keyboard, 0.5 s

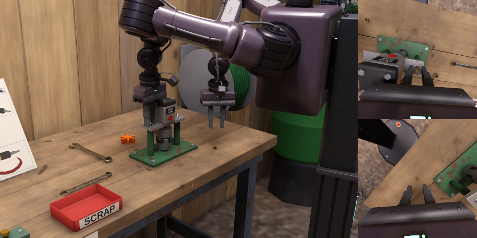R 136 485 1324, 0 100 0, -99 0 -13, 28. L -85 445 1238, 0 100 0, -59 0 -81, 22. Base. Camera 578, 0 33 94, 100 -1 0

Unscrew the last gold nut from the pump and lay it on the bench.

L> e62
